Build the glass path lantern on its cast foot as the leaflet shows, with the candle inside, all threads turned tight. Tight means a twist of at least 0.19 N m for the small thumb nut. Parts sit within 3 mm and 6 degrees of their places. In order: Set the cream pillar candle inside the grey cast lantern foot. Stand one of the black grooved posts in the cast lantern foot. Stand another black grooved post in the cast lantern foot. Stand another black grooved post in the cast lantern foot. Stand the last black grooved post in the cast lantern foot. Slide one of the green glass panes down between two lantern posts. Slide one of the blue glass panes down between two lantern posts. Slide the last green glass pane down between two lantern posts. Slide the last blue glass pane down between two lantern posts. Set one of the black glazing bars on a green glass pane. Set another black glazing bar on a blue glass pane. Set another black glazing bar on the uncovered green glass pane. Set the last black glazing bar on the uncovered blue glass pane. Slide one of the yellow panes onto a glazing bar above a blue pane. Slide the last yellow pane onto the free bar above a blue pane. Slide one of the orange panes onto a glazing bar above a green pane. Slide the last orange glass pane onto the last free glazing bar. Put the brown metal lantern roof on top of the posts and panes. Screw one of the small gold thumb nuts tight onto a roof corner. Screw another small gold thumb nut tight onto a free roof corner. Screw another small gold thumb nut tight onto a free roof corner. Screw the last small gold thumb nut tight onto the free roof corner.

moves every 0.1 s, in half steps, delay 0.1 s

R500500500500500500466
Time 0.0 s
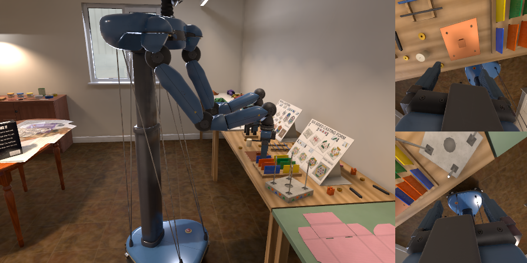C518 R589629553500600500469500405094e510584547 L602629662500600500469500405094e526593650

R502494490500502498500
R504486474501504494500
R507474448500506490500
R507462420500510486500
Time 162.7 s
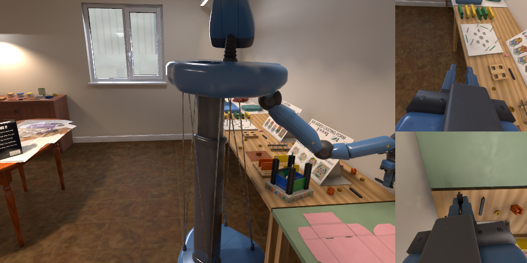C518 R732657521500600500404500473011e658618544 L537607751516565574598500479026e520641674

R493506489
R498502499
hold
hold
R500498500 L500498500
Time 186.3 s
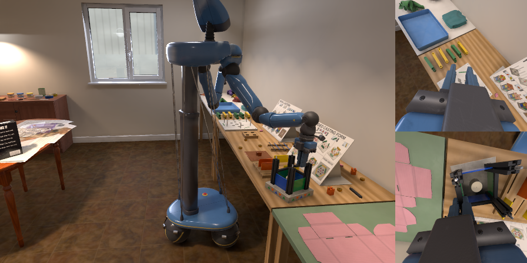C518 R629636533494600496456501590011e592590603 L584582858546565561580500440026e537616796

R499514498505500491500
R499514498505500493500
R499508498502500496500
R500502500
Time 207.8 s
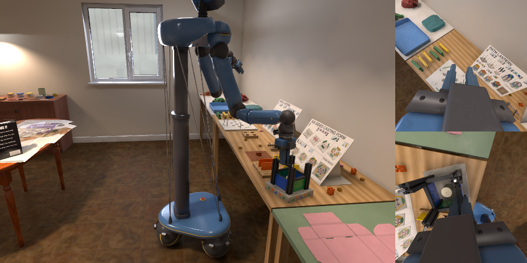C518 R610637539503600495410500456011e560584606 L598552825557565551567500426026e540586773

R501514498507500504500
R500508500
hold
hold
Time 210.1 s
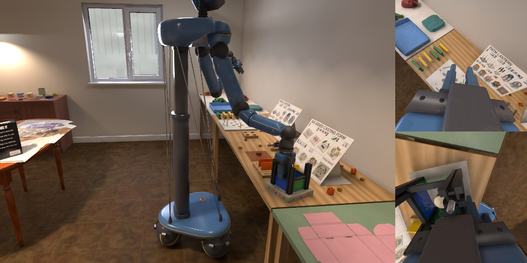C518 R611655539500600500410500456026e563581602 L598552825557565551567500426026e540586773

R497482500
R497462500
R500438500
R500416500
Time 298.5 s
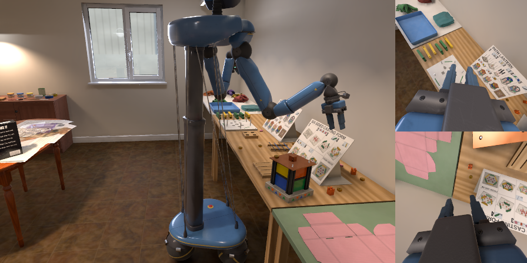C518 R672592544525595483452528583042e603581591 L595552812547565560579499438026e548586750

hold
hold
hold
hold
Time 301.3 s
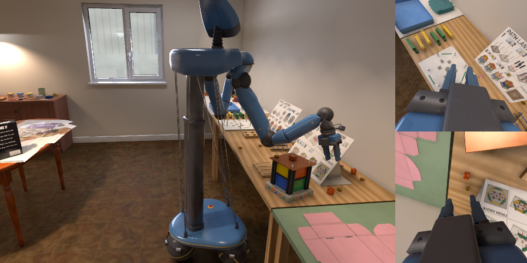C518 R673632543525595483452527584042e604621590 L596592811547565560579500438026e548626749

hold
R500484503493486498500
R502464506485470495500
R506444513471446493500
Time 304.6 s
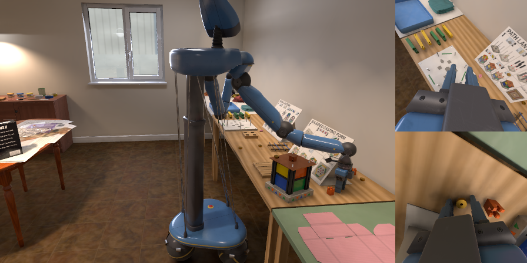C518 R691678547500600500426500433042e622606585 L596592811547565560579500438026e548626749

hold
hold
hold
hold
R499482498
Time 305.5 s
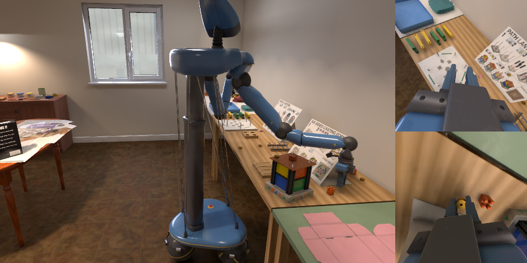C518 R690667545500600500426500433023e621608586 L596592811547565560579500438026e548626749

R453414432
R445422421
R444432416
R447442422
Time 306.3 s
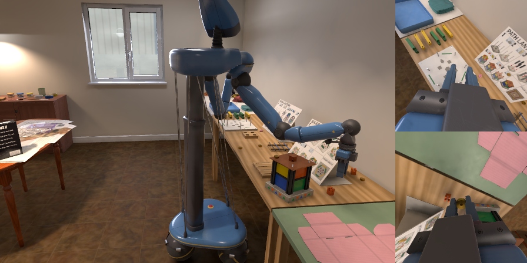C518 R670640517500600500426500433023e614603570 L596592811547565560579500438026e548626749

R497496497
hold
hold
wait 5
R498500501 B501503500
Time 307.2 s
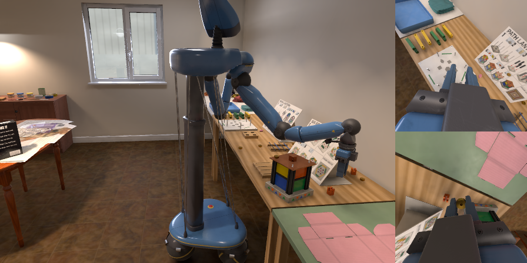C518 R669639516500600500426500433023e614602569 L596592811547565560579500438026e548626749

B504512500
B507525500
B510538500
B513548500
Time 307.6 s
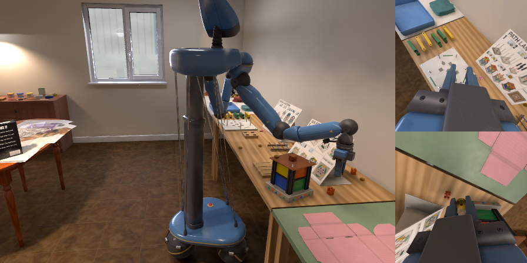C518 R669640520500600501426500433023e613603575 L596591814547564560579501438026e547626755

B515555500
R500494506 B516557500
B515556500
B514553500
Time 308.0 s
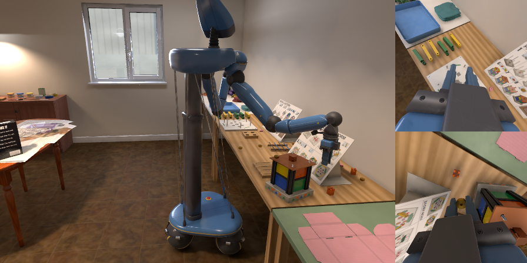C518 R665639549500600500426500433023e611603599 L592592845547565560579500438026e544626779

B512546500
B510537500
B507525501
B504513500
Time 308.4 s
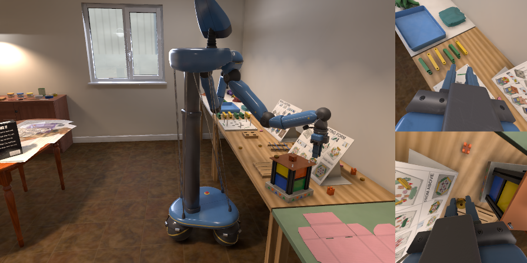C518 R663639569500600499426500433023e608603621 L590592865547565560579500438026e542626801

hold
hold
hold
hold
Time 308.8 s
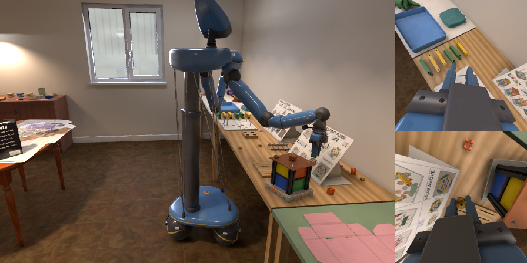C518 R663640570500600500426500433023e608603624 L590592865547565560579500438026e542626804

hold
hold
hold
hold
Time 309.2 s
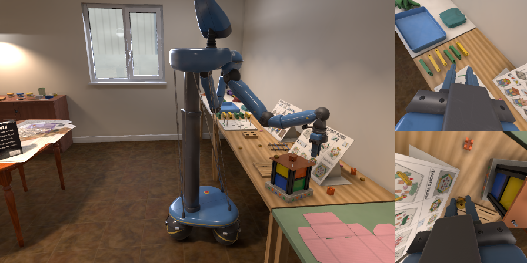C518 R663639571500600500426500433023e608603624 L590592866547565560579500438026e542626804

hold
R499500498500498500500
R495492494500486500500
R488484486500468500500
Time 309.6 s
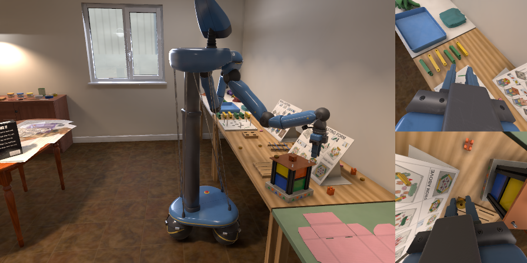C518 R663639570500600500426500432023e608603624 L590592865547565560579500438026e542626804

R482476473496444498500
R476470463492424497500
R472464455489410496500
R471462454487402498500
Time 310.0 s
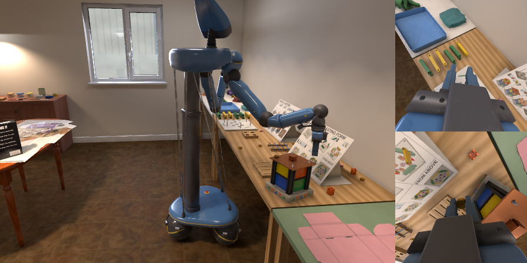C518 R658633564502600496467497406023e606602621 L590592866547565560579500438026e541626804

R470460452486400499500
R471460454486400502500
R471462454487400506500
R471466454487402509500
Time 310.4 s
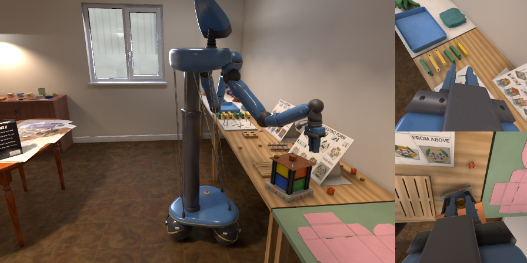C518 R652625553508599490542488410023e602600617 L590592866547565560579500438026e542626804

R471470457488402510500
R473474460489400512500
R474482464493400514500
R476488468497402515500
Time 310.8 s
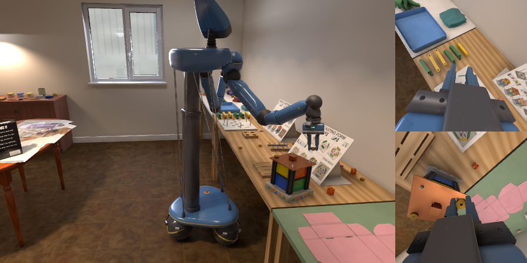C518 R646619544508599488593488465023e600596611 L590592866547565560579500438026e542626804

R481500477503408516500
R485512486507422515500
R490522495510450512500
R496524501509478508500
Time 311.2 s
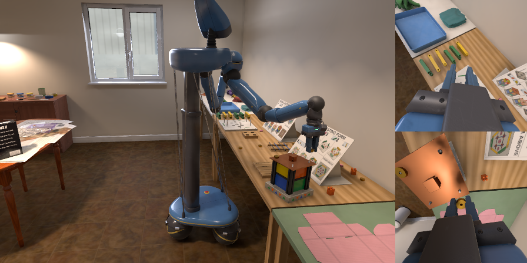C518 R642620539502600496596499528023e600589606 L590592866547565560579500438026e541626804

R498514501505492503500
hold
hold
hold
hold
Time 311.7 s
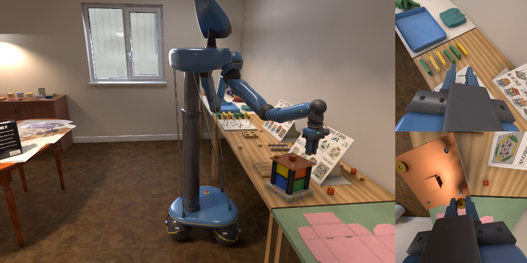C518 R641623539500600500594500534023e600586604 L590592866547565560579500438026e542626804

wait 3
R500500503
hold
hold
R500498500
hold
R500506500
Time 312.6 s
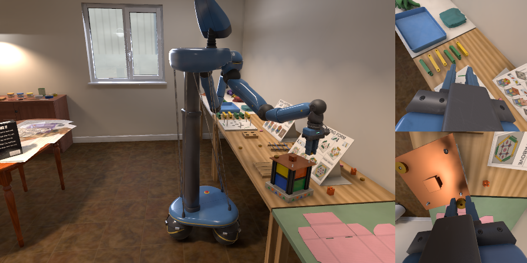C518 R641623540500600500594500534023e600587605 L590592866547565560579500438026e542626804

R499520498
R499526498
R499524498
R500520500
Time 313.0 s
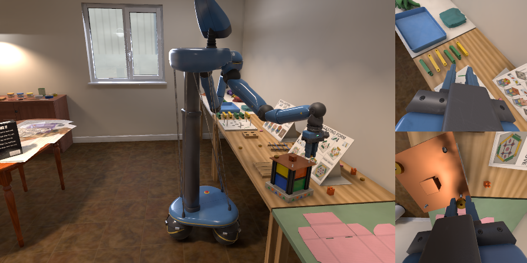C518 R641627539500600500594500534023e600588605 L590592866547565560579500438026e542626804

R500518500
R500514500
R500512500
R500508500
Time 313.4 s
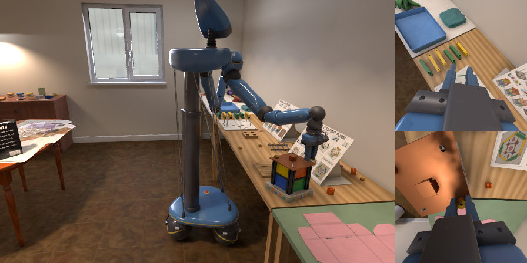C518 R641631539500600500594500534023e600589606 L590592866547565560579500438026e542626804

hold
R500500500
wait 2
R500504500
R500508500500506500500
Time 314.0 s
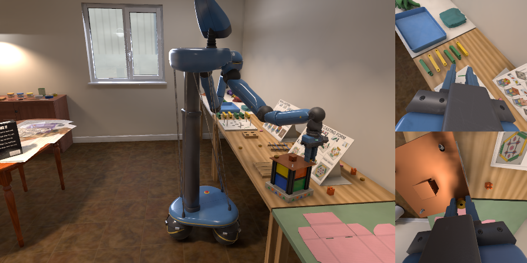C518 R641632539500600500594500534023e600589606 L590592866547565560579500438026e542626804

R500506500500546500500
R500500500500588500500
R502500499500606500500
R502500499499608498500
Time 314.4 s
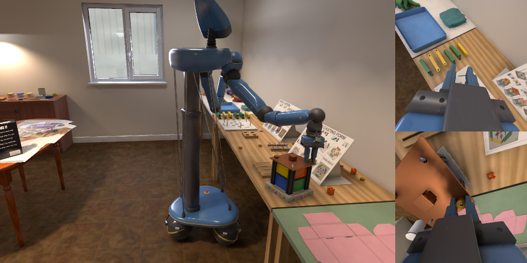C518 R641633539500600500599500489023e600589606 L590592866547565560579500438026e542626804

R502500499499608498500
R502500499500610500500
R502498499500610500500
R502498499499608498500
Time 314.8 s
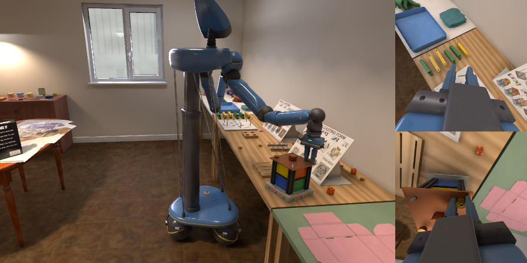C518 R641633539499600500558500419023e600589606 L590592866547565560579500438026e541626804

R502498499499608498500
R502498499499610498500
R502498499499610498500
R503498497499608498500
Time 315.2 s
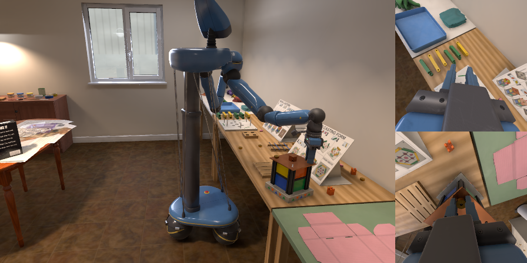C518 R641633539499600500478500402023e600589606 L590592866547565560579500438026e542626804

R503498497499608498500
R503498497499608498500
R502498496499608498500
R500498497499610498500
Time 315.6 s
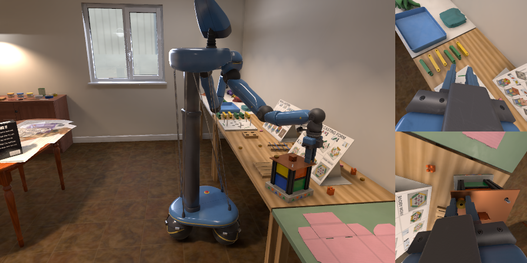C518 R641633539499600500413500451023e600589606 L590592866547565560579500438026e542626804

R500498497499610498500
R500498497499610498500
R500498497499608498500
R500498497500608500500
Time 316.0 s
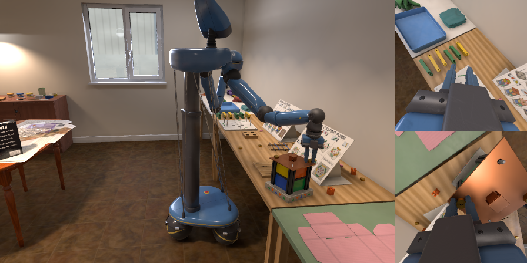C518 R641633539500600500405500532023e599589606 L590592866547565560579500438026e542626804

R500498497500608500500
R500498497497610500500
R500498497497610500500
R500498497500608500500
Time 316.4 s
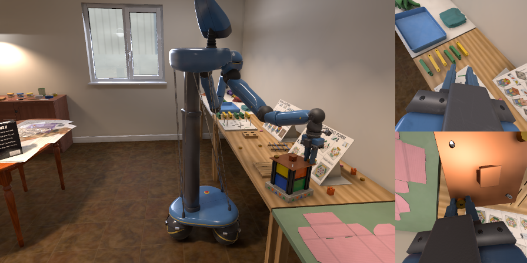C518 R641633539500600500460500592023e600589606 L590592866547565560579500438026e542626804

R500498497499608498500
R499498498499610498500
R499498498500610500500
R499498498500602500500
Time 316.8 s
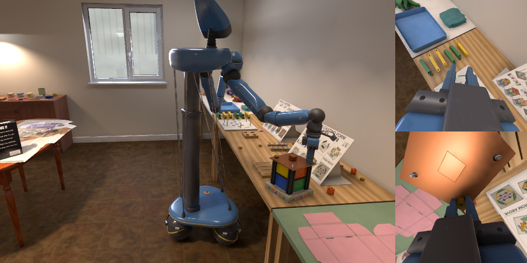C518 R641633539500600500542500591023e599590606 L590592866547565560579500438026e542626804

R500498500500562500500
R500498500500520500500
hold
hold
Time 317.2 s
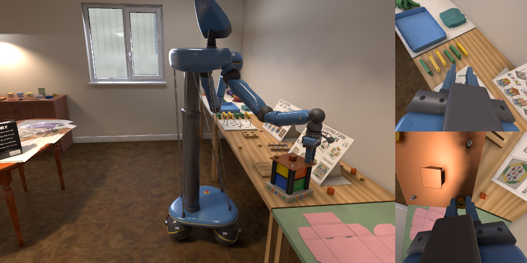C518 R641633539500600500573500569023e599590606 L590592866547565560579500438026e542626804

R499498498500500500510
R499498498500500500509
hold
hold
R500500500
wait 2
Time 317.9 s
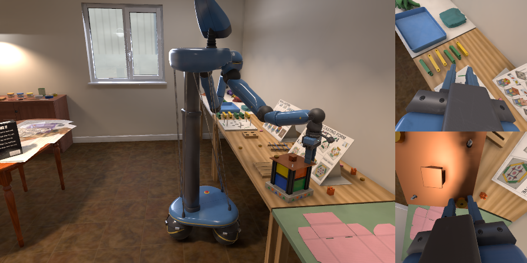C518 R641633539500600500573500569032e599589606 L590592866547565560579500438026e542626804

hold
R500500500500454500500
R500500500500406500500
R500500503500392500500
R500500503500392500500
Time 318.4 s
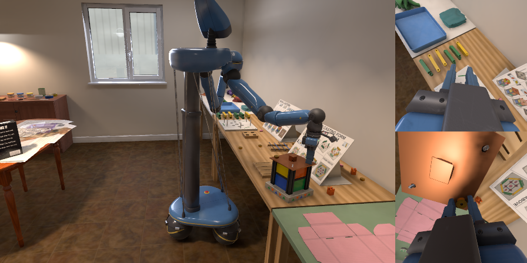C518 R641633539500600500544500590032e600589606 L590592866547565560579500438026e541626804

R500500500500390500500
R500500500500390500500
R500500500500390500500
R500500500500390500500
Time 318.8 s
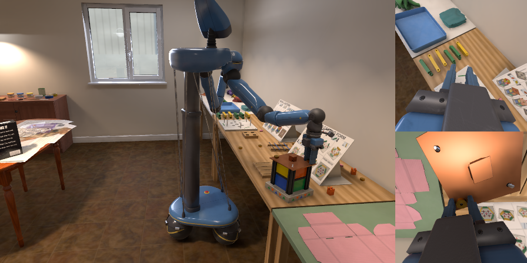C518 R641633539500600500463500593032e600589606 L590592866547565560579500438026e542626804

R500500500500390500500
R498500501500390500500
R498500501500390500500
R500500500498390501500
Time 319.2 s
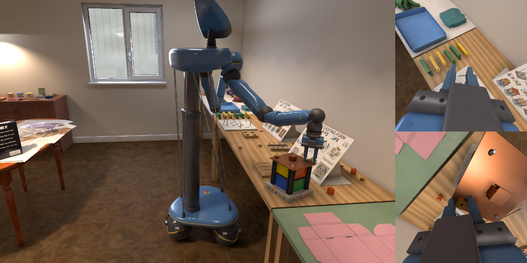C518 R641633539500600500410500543032e599590606 L590592866547565560579500438026e542626804

R500498500498390501500
R500498500501390502500
R500500500501390502500
R500500500500392500500
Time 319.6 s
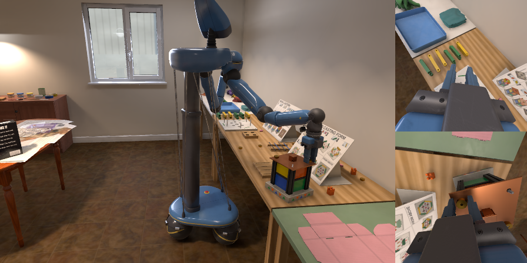C518 R641633539500600500413500451032e600590606 L590592866547565560579500438026e542626804

R500500500500390500500
R500500500500390500500
R500498500500390500500
R498498501500390500500
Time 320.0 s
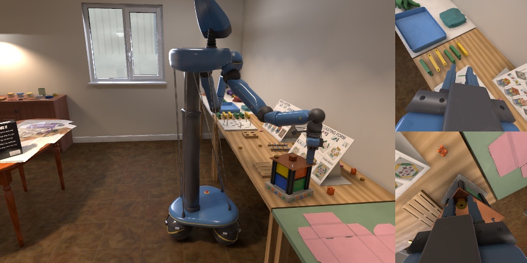C518 R641633539500600500478500402032e600590606 L590592866547565560579500438026e542626804

R498500501498390501500
R500500500498392501500
R500500500500392500500
R500500500500390500500
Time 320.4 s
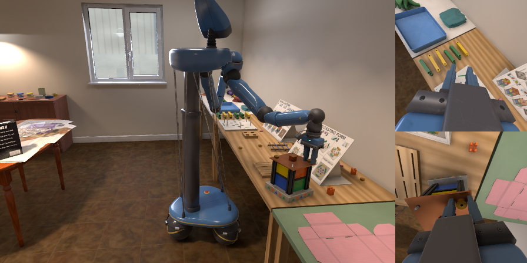C518 R641633539500600499558500419032e599590606 L590592866547565560579500438026e542626804

R500500500500390500500
R500498500500398500481
R500498500500438500500
R500500500500478500500
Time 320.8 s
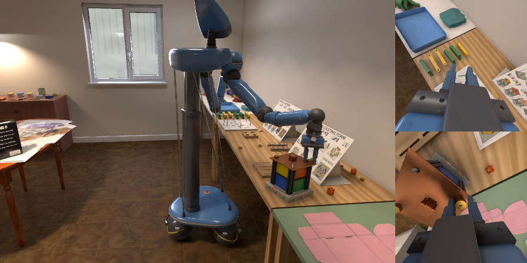C518 R641633539500600500599500487032e599590606 L590592866547565560579500438026e542626804

hold
hold
hold
R500498500500508500500
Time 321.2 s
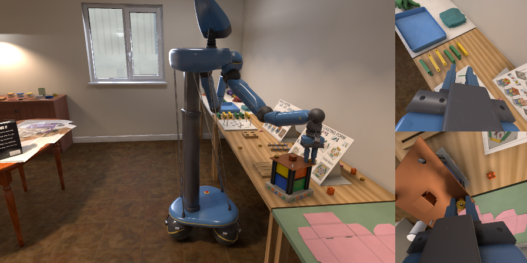C518 R641633539500600500600500497023e599590606 L590592866547565560579500438026e542626804

R500498500500548500500
R500498500500590500500
R500498500500606500500
R500498500500608500500
